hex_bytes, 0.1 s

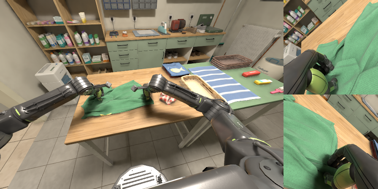R 31 455 430, 0 100 1, -22 -1 98, 22, tips 16 33 122, 21 69 124, 4 72 124, -12 70 122, -28 72 109. L -261 454 418, -1 100 1, 21 1 -98, 22, tips 16 -33 121, 21 -68 124, 4 -73 124, -13 -71 122, -28 -74 109. Base. Head -12 45. Camera 470, 0 71 71, 100 0 0

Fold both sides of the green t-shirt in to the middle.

800800800800800800C047FE7EF8068008008008007F380480080080080080080080080080080080080098C7FF8428018007D18008007EB7FF8007E78008007F0800800800800800800
